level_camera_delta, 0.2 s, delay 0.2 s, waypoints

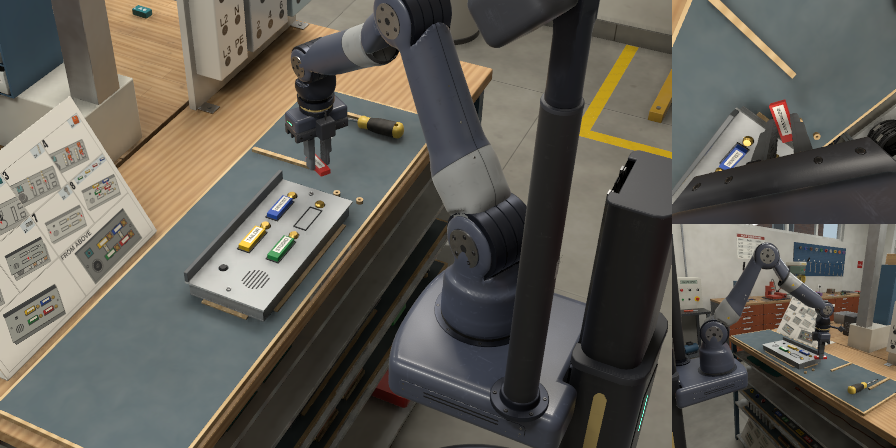R -53 1210 1640, 0 100 0, 86 0 51, 21. Base. Camera 1293, -1 64 77, 100 2 0

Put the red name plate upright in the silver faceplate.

R490500428499572500479 B500499500
